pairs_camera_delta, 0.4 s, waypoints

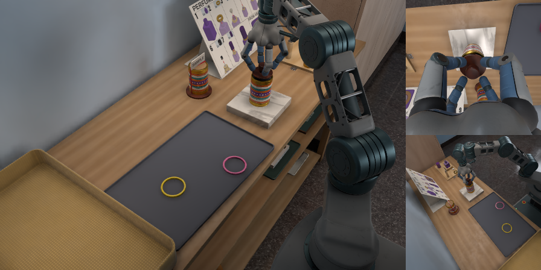R 197 -228 1186, 3 72 69, -100 8 -4, 48, tips 0 -33 157, 33 0 157, 0 34 157, -34 0 157. Base. Camera 843, -2 -72 -69

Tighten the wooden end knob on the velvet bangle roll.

position x=+0 y=-3 z=+0 rotation rx=-1.1 ry=-36.1 rz=-34.5 grip=+1 index index_x=+0 index_y=+0 index_z=+0 middle middle_x=+0 middle_y=+0 middle_z=+0 ring ring_x=+0 ring_y=+0 ring_z=+0 | base forward=+0 left=+0 turn_left=+0.0
